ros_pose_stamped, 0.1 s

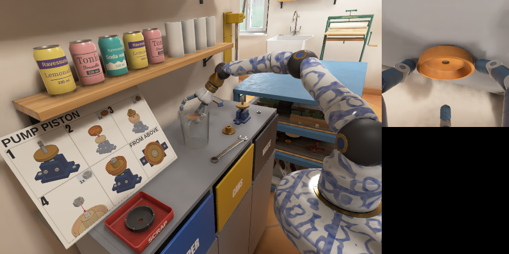R 724 -120 33, 47 40 -79, -29 91 29, 94, tips 0 -55 147, 48 28 147, -48 28 147. Base. Camera 62 588 485, 61 -64 -48, -75 -66 -8
pose: {position: {x: 0.7242, y: -0.1202, z: 0.0326}, orientation: {x: -0.100, y: 0.940, z: 0.183, w: 0.269}}
gripper: {position: 0.0942}
thumb: {thumb_x: 0.0000, thumb_y: -0.0551, thumb_z: 0.1469}
index: {index_x: 0.0475, index_y: 0.0277, index_z: 0.1468}
middle: {middle_x: -0.0477, middle_y: 0.0278, middle_z: 0.1468}
base: {forward: 0.0000, left: 0.0000, turn_left: 0.000}

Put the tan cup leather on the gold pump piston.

pose: {position: {x: 0.7243, y: -0.1202, z: 0.0330}, orientation: {x: -0.100, y: 0.940, z: 0.183, w: 0.269}}
gripper: {position: 0.0877}
thumb: {thumb_x: 0.0000, thumb_y: -0.0496, thumb_z: 0.1469}
index: {index_x: 0.0430, index_y: 0.0252, index_z: 0.1468}
middle: {middle_x: -0.0432, middle_y: 0.0254, middle_z: 0.1468}
base: {forward: 0.0001, left: 0.0002, turn_left: 0.000}
